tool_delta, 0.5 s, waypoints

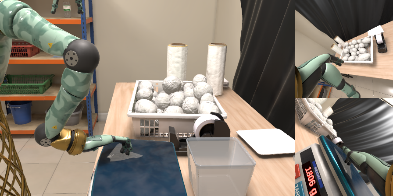R -83 403 658, 45 89 10, 80 -45 40, 0, tips 54 80 67, 19 70 88, 4 78 94. L -256 17 932, 0 100 0, -68 0 -73, 81, tips 13 10 103, 18 -89 104, 3 -89 105. Camera 502, 0 32 95, 100 -1 0

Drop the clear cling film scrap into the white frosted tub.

R502468489503500499500i500494500m501484498 L499501499500500500500
